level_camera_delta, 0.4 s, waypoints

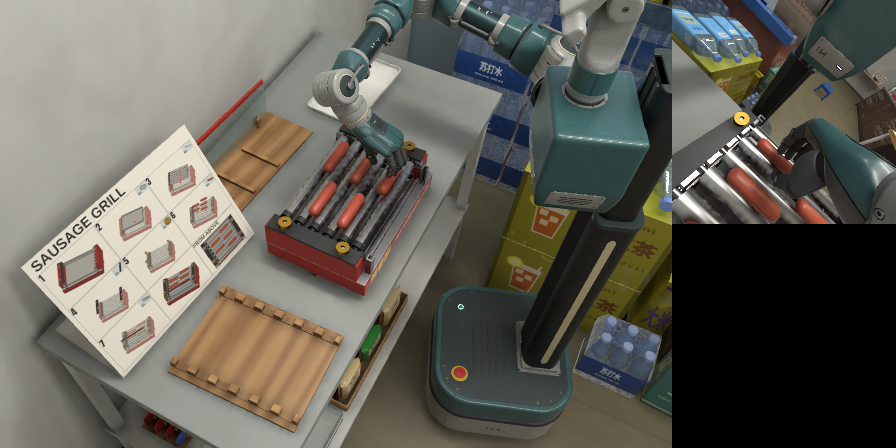R 110 1042 978, 0 100 1, 96 0 -28, 24, tips 15 28 124, 21 66 125, 4 67 125, -12 67 122, -28 69 109. Base. Camera 1196, 1 79 61, 100 -1 0

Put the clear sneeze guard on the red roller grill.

R406491545500410500497t500504499i500498500m500499501l500500500 B500500500
